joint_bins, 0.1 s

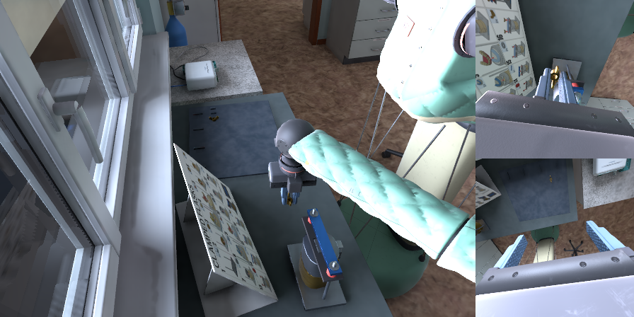R joints 100 61 -68 114 108 -115 59, 633 -333 609, 0 0 -100, 0 -100 0, 110. L joints 64 66 -75 127 76 -89 143, 595 305 199, 0 0 -100, -99 12 0, 16. Torso joints 764. Camera 792 831 882, -9 -72 -69, -99 17 -4

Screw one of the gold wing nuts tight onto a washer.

128 128 128 128 128 128 128 255 128 138 129 129 131 130 132 0 127
